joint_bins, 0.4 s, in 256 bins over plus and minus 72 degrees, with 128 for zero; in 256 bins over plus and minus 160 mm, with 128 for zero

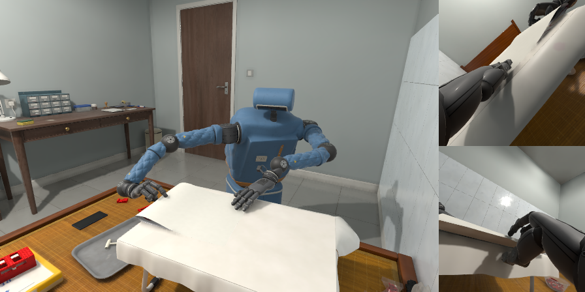R joints 117 83 -136 48 48 89 74, 576 -624 270, 61 67 -42, 51 7 86, 25, tips 17 18 124, 26 75 125, 6 44 75, -13 40 67. L joints 109 -12 -90 68 56 -39 34, 639 -284 220, 15 -27 -95, -47 83 -31, 28, tips 58 -103 74, 33 -143 97, 6 -153 102, -22 -144 97. Torso joints 21. Camera 1436 -623 732, -93 24 -28, 25 97 1

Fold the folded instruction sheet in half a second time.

142 135 131 135 111 114 136 35 128 133 128 128 122 128 128 128 128 128 128 128 128 128 128 128 128 128 128 36 128 128 128 128 128 128 128 128 127 128 128 128 128
